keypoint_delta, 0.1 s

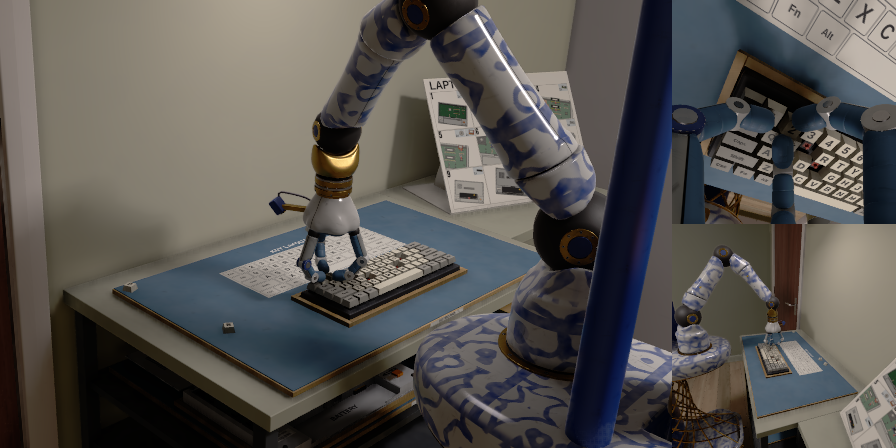R 21 591 1296, 0 100 1, 68 0 73, 17, tips 0 -17 132, 15 7 132, -14 7 132. Base. Camera 635, 2 36 93, 100 -6 0

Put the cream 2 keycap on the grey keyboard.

R500500500503500503497500497t500499500i499501499m501501499 B500500500
